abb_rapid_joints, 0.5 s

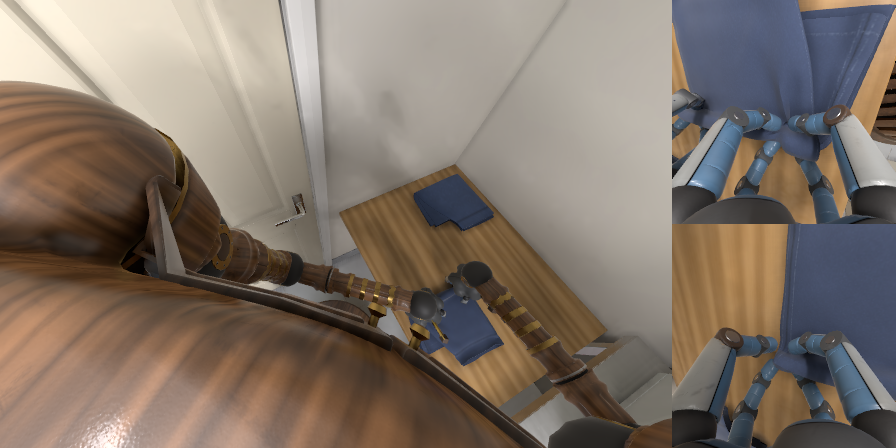R joints 81 51 -129 110 17 -82 -44, 497 -361 26, 22 -30 -93, -11 94 -32, 30, tips 0 -26 176, 22 0 174, 0 23 175, -23 0 174. L joints 28 14 -106 100 3 -76 88, 336 -240 26, 23 -29 -93, -97 -17 -18, 21, tips 0 22 173, 20 2 173, -1 -19 172, -17 0 171. Torso joints 567. Base. Camera 90 25 971, 39 21 -90, 46 -89 0
T_ROB_R: MoveAbsJ [81.4,50.8,-129.4,110.4,16.6,-81.8,-43.6], vmax, fine, tool0;
T_ROB_R: g_MoveTo 29.9;
T_ROB_R: Set_thumb [0.0,-26.4,175.5];
T_ROB_R: Set_index [21.6,-0.4,173.8];
T_ROB_R: Set_middle [0.0,23.1,174.7];
T_ROB_R: Set_ring [-23.0,-0.2,174.2];
T_ROB_L: MoveAbsJ [28.2,13.6,-105.6,99.7,3.2,-76.4,88.3], vmax, fine, tool0;
T_ROB_L: g_MoveTo 20.9;
T_ROB_L: Set_thumb [0.0,21.5,172.7];
T_ROB_L: Set_index [20.2,2.1,172.9];
T_ROB_L: Set_middle [-1.4,-19.0,172.4];
T_ROB_L: Set_ring [-16.8,-0.5,171.1];
Set_torso [566.8];
Set_base [0.0,0.0,0.0];

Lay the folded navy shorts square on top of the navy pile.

T_ROB_R: MoveAbsJ [82.0,51.1,-130.2,110.7,16.3,-81.5,-43.4], vmax, fine, tool0;
T_ROB_R: g_MoveTo 33.0;
T_ROB_R: Set_thumb [0.0,-26.9,179.1];
T_ROB_R: Set_index [25.8,-0.4,178.4];
T_ROB_R: Set_middle [-0.3,26.4,178.8];
T_ROB_R: Set_ring [-26.2,-0.2,178.4];
T_ROB_L: MoveAbsJ [28.5,13.6,-106.6,99.7,2.8,-76.3,89.0], vmax, fine, tool0;
T_ROB_L: g_MoveTo 1.7;
T_ROB_L: Set_thumb [0.0,5.1,163.6];
T_ROB_L: Set_index [-6.7,0.1,156.2];
T_ROB_L: Set_middle [0.5,7.8,155.3];
T_ROB_L: Set_ring [7.6,0.4,155.8];
Set_base [0.1,0.1,0.0];
